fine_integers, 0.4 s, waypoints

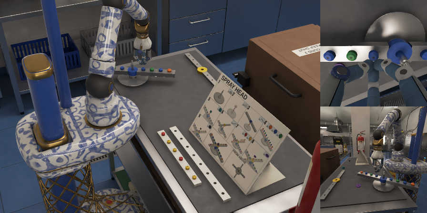R 383 321 124, 1 5 -100, -48 88 4, 0, tips 0 -8 147, 7 4 148, -7 4 148. Base. Camera -294 -1322 1206, 34 72 -61, 90 -43 0
38280,32145,12445,-7701,30189,713,0,0,-757,14705,661,410,14777,-687,387,14752,0,0,0

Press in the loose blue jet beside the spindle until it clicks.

38305,32229,9281,-7836,30169,700,0,0,-375,14502,-29,14,14384,-116,1,14448,2,9,1
